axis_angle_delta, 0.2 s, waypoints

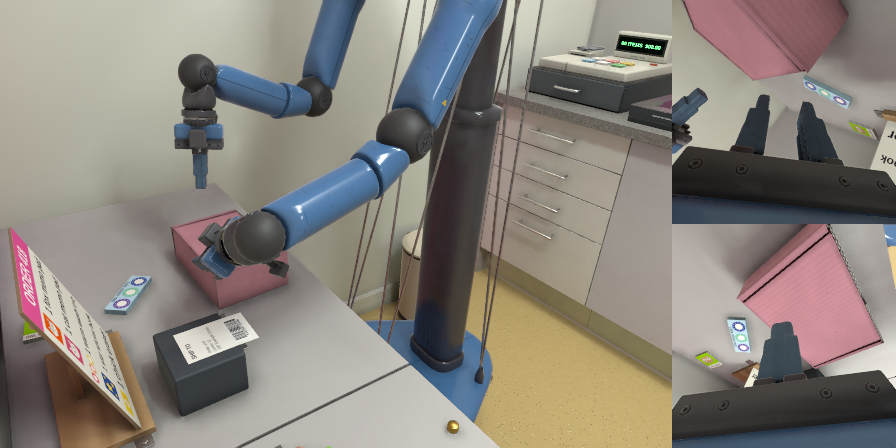R 546 -84 182, 14 17 -98, -92 39 -6, 0. L 605 123 129, 13 -84 -52, 79 41 -46, 32. Base. Camera 814 923 608, -46 -76 -46, -86 51 0

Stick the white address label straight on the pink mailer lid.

right position: 1.0 -0.7 0.5; rotation: 0.34 0.77 -0.55 4.3; gripper: 0.0
left position: -0.8 3.8 0.2; rotation: -0.62 0.47 0.63 14.4
base: 0.0 0.0 0.0
